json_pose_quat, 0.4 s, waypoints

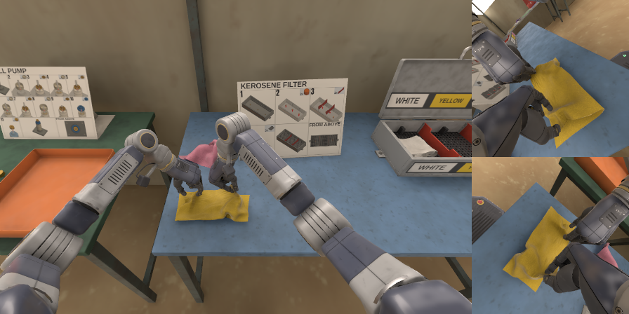R 520 11 62, -1 -47 -88, 3 88 -47, 0, tips 14 38 125, 17 51 125, 7 45 63, -10 43 56, -22 42 51. L 530 152 25, 0 3 -100, 4 100 3, 18, tips 15 -24 124, 15 -70 125, 6 -43 74, -10 -41 63, -22 -39 57. Base. Head 0 45. Camera 116 1 617, 70 0 -71, 0 -100 0
{"right": {"position": [0.520, 0.011, 0.062], "rotation": [0.003, -0.015, -0.970, 0.242], "gripper": 0.000, "thumb": [0.014, 0.038, 0.125], "index": [0.017, 0.051, 0.125], "middle": [0.007, 0.045, 0.063], "ring": [-0.010, 0.043, 0.056], "little": [-0.022, 0.042, 0.051]}, "left": {"position": [0.530, 0.152, 0.025], "rotation": [0.002, 0.018, 1.000, 0.016], "gripper": 0.018, "thumb": [0.015, -0.024, 0.124], "index": [0.015, -0.070, 0.125], "middle": [0.006, -0.043, 0.074], "ring": [-0.010, -0.041, 0.063], "little": [-0.022, -0.039, 0.057]}, "base": [0.000, 0.000, 0.000], "head": [-0.002, 0.786]}

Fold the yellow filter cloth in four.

{"right": {"gripper": 0.001, "thumb": [0.018, 0.065, 0.113], "index": [0.022, 0.024, 0.111], "middle": [0.007, 0.044, 0.063]}, "left": {"position": [0.530, 0.152, 0.028], "gripper": 0.017, "index": [0.015, -0.070, 0.126], "middle": [0.006, -0.043, 0.075], "ring": [-0.010, -0.040, 0.066], "little": [-0.021, -0.039, 0.059]}}
